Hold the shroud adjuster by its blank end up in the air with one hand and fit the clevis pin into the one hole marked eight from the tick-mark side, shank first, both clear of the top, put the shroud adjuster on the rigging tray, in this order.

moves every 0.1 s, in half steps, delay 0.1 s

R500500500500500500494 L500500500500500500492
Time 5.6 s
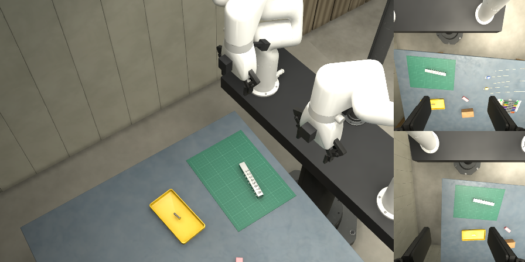C556 R519786484500600500561500421089e544753581 L567784427500600500561500421089e666754425

R499504498500506500500 L490504494500494500500
R496510497500516500491 L474510487498486501485
R494518497500526500500 L452520476498476501500
R493524495500532500494 L433530471498468501492
R494532489500538500500 L414540465496460502500
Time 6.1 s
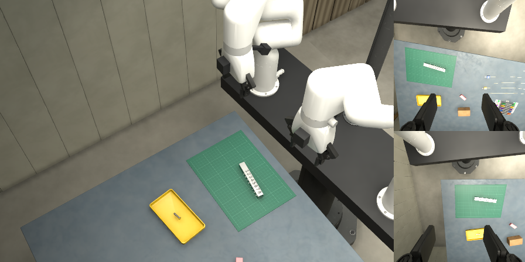C556 R518789483500600500548500412072e544753581 L558787423500600499573500431066e660753428

R494542485500542500494 L401550466496456502492
R497552481500548500500 L392556466496452505500
R498562476500554500495 L390564467496452505492
R503572469500558500500 L391566473496456505500
R506580462498560501494 L391566473497456506491
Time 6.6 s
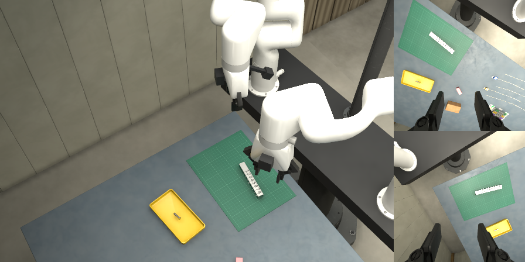C556 R518802477500600501507501400061e546752579 L533801415499600495593499464051e637753437

R508586461498560501500 L392570478497456506500
R512588459498560501495 L394572481497456506492
R511588457498560501500 L393576484497456506500
R513590458500560500494 L396576486497456506492e401558518
R516584459498558501500 L398576490498454508500
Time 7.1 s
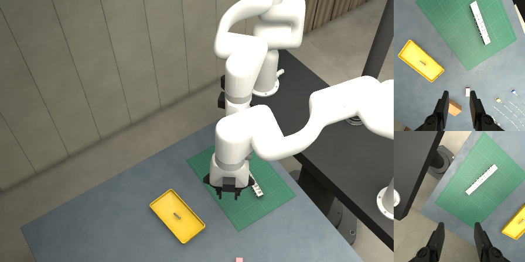C556 R520824467500600501455501410044e547751570 L506819410498600492600502502028e610764443

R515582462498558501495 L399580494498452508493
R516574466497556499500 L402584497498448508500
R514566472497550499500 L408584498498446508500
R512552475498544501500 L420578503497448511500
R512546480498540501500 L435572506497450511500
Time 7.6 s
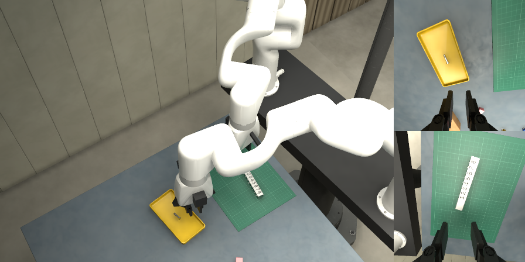C556 R524842459500600501420501440039e547752559 L483839409496599488589508545021e589785441

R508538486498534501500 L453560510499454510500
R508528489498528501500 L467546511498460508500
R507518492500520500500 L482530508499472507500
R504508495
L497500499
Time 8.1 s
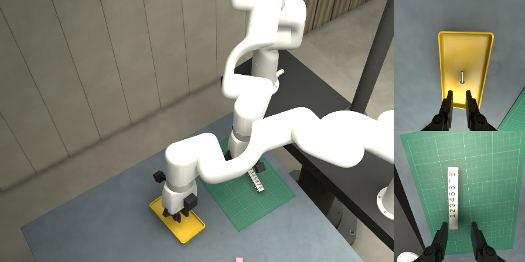C556 R525848457500600500409500458039e547753555 L476850411495599486572513568021e584794441

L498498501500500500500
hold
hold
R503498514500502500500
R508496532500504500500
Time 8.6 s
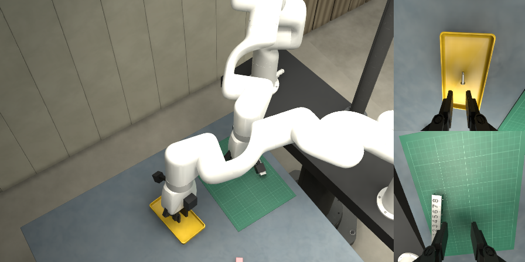C556 R526848457500600500409500459039e547753556 L476849411495599486572514568022e584794441

R516490550500506500500
R519486560500508500500
R521486566500510500500
R519492563500510500500 L500500500
R514506547500510500500
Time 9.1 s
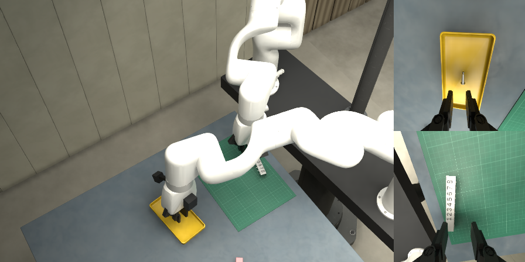C556 R530846470500600500406500465039e548751568 L476849411495599486572514568021e584794441

R510518531500508500500
R505518513502506499500
hold
R499500498
hold
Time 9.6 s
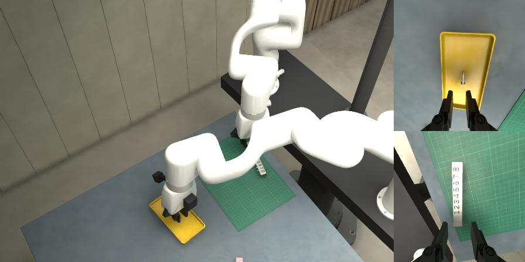C556 R532848476500600500405500470039e549752575 L476849411495599486572514568021e584794441

hold
R501500506
R503500510
hold
R502500504
hold
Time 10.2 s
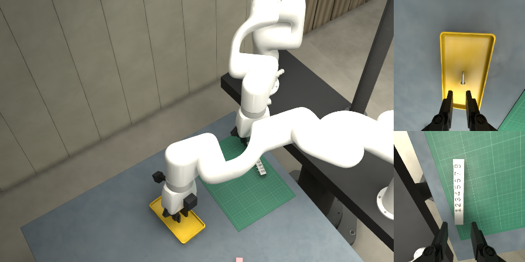C556 R532848477500600500405500470039e549752576 L476849411495599486572514568021e584794441

hold
hold
R500516500 L504512500506500499500
R500532500 L507526501513502495500
R500544500 L507536496513502495500
R499538498 L503534501
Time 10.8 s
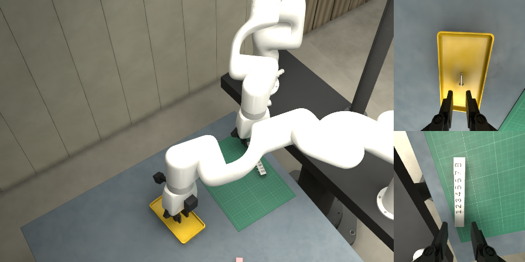C556 R532852477500600500405500469039e549751574 L477853411497600491572509568021e583796438

R500532500 L500524504
R500524500 L501518502
hold
L500504500
hold
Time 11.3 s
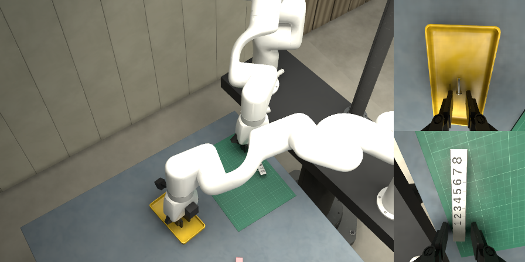C556 R532858477500600500405500470039e548751571 L477858411497600493573507568021e583795439

R500500500500500500460 L500502500500500500478
hold
hold
hold
hold
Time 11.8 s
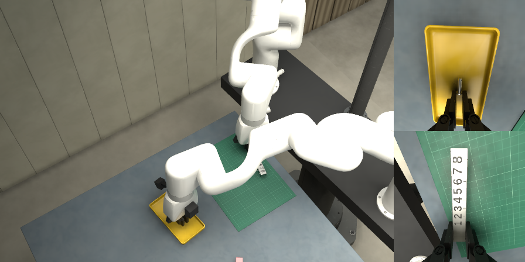C556 R532858477500600500405500469020e548751571 L477858411497600493573507568008e583795439

hold
R497486499 L504482503
R492470498497496499500 L507464505
R484462493492486498500e492502527 L511442508503510505500
R477466492488476495500 L519436510505524509500e535438522
R466468489484466493500 L534428511505536513500
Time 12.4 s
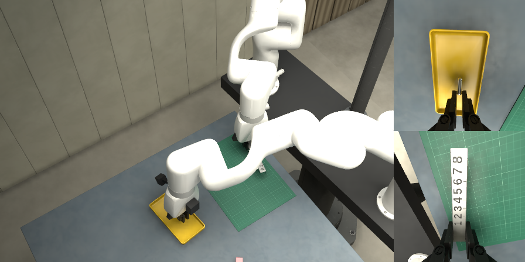C556 R530853476501600497407500464020e547752575 L479850412495600494576508565008e587788441

R454462482480458488500 L544418517505542518500
R436464479478454485500 L556416519504546520500
R422464475477450483500 L566422525505550522500
R411468471479450482500 L573432537503554526500
R406472470480450481500 L575440545499554528500
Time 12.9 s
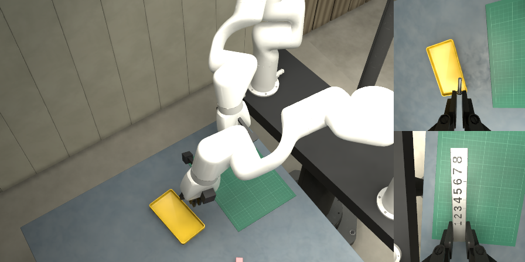C556 R515844471516597483427500431020e544752574 L492830417477597504592520532008e612763444

R406476470484452479500 L568458554497552527500
R407480472487452480500 L555474563495550528500
R415482474489456481500 L537490567494546526500
R427486476492462482500 L522500565495538523500
R440490483493470483500 L508508560495528516500
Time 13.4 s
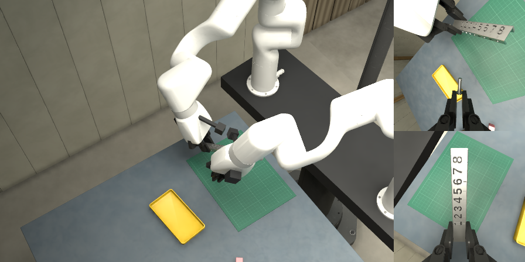C556 R493839464539590483460500408020e540756546 L505822432458589515589544490008e636753439

R454494487495476487500 L500512550497518511500
R476498493498486492500 L495512537499508507500
L495508528
L497504515
hold
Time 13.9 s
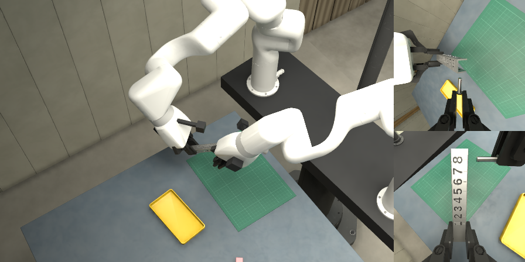C556 R485838462548587487474500404020e535761536 L505824442453586519584550480008e637753439

hold
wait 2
L500500500
L499500503500498500500
L501500506
L502500508
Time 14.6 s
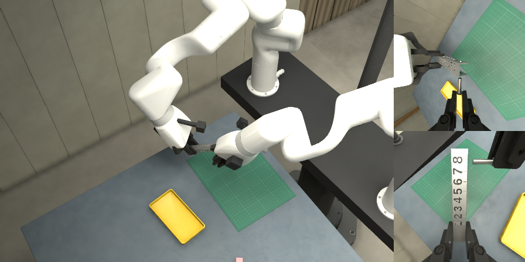C556 R485838462548587487473500404020e535761536 L505825442453586518584550481008e637753439

L502500508
L502500508
L503500510
L502500508
L501500506
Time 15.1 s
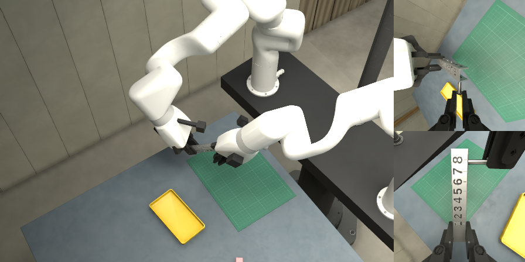C556 R485838462548587487473500404020e535761536 L506824444453586518584550481008e637753439

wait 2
L500500500
hold
L502500504
L504500511
L506500519
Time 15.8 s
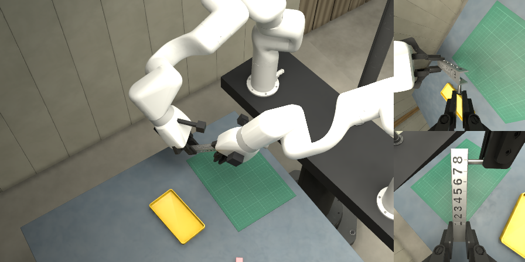C556 R485838462548587487473500404020e535761536 L506825446453586518584550481008e638753439

L504500520
L503500514
L502500508502500499500
hold
L501500502
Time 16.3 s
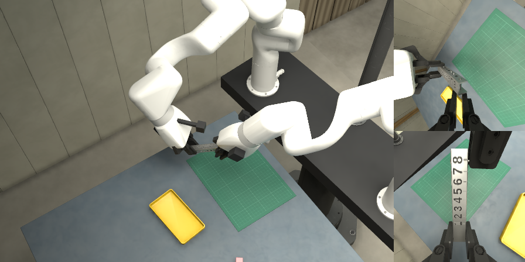C556 R485838462548587487473500404020e535761536 L507825449453586519584550481008e638752439

hold
hold
L500500500500500500510
L500500500500500500507
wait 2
L497500495
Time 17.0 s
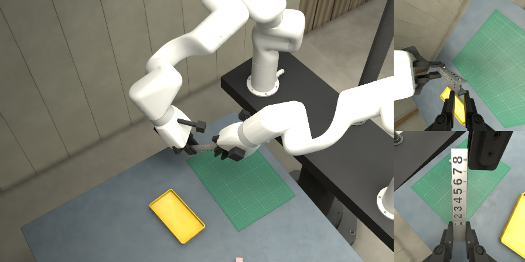C556 R485838462548587487473500404020e535761536 L507825449453586519584550481015e639752439

L496500489
L497500486500500500484
hold
L499500498
hold
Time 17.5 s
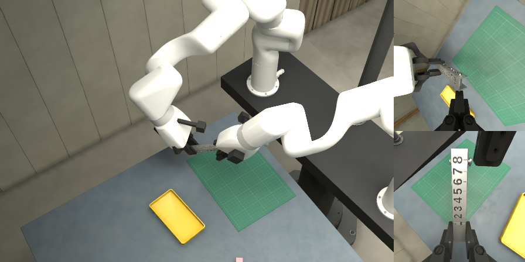C556 R485838462548587487473500404020e535761536 L507825447453586519584550481000e638753439

L501500502
L502498508
L504500511
L503500514
L502500508
L501500506
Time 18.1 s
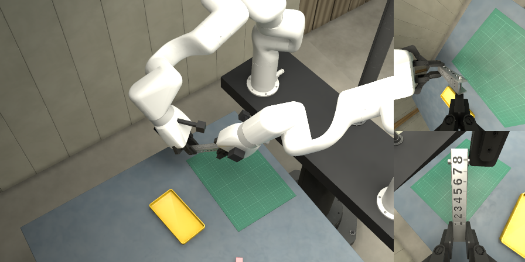C556 R485838462548587487474500404020e535761536 L507825449453586519584550481000e639752439

hold
hold
hold
R499498498489508501500 L505492484497500495500
R498498496481516506500 L512484464496500489510
R490500485475526514500 L524474436493500483509
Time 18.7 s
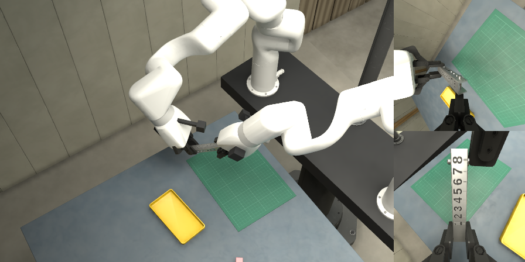C556 R485838462547586483472496404020e536759540 L508824448455588518585548480000e639752439

R484502468481530520500 L538472420493500479529
R476506449493530524500 L549476416492500477500
R469504440503530526500 L554480424492500477540
R466508434509528525500 L548488437494500481532
R468510433511528524500e516518450 L537490452494500485500
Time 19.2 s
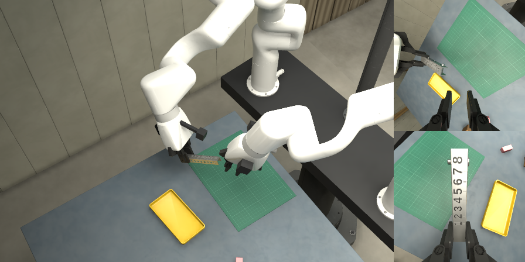C556 R480839454527590467453482413020e539757544 L517819431469594512592533478035e642752436

R466512434511530524500 L522496474497500490500
R467514436513530523500
R466518439514530522500
R469522444515528519500
R474528448515528519500
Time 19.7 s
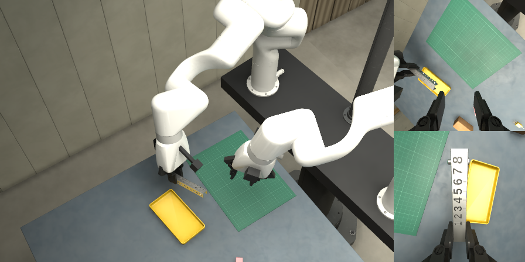C556 R472842438502596474436481425020e542763530 L522817425475596510594526477049e643752435

R475532454517528518500
R479540459517522511500
R481546465516514500500
R486546478514506492500
R491540489511502487500
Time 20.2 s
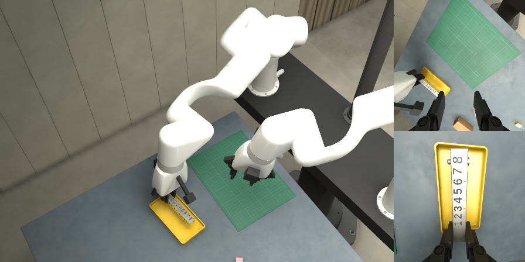C556 R465852426489599491424485437020e540779512 L522817425475596510594526477049e642752436

R498528492510500485500
R497520495508500486500
R498512501507500492500
hold
hold
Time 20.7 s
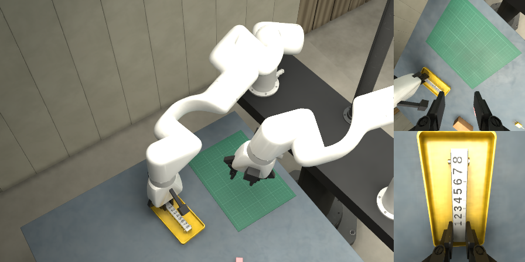C556 R465858425498600498423497436020e533786508 L522817425475596510594526477049e642752436

L500500500
hold
hold
R500500500500500500511
hold
hold
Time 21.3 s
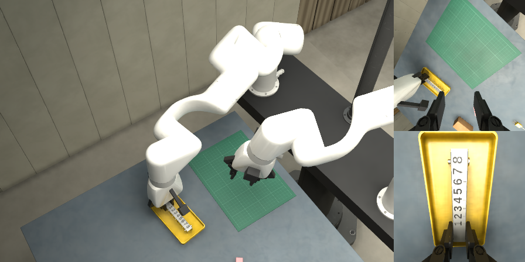C556 R465858425498600498423497436023e533786509 L522817425476596510594526477049e642752436

hold
R500498500
R500482500
R501460502500500500505
R502430504e502486508
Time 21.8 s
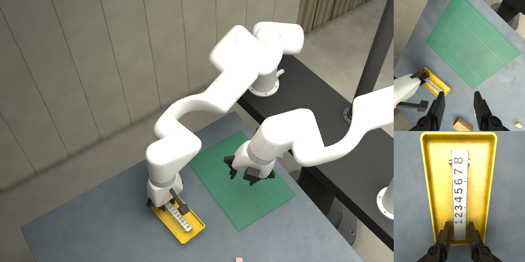C556 R465856425498600498423498436031e533786509 L522817425476596510594526477049e642752436

R503416510500500500514
R509408513
R510414518500500500516
R509432516
R509450511
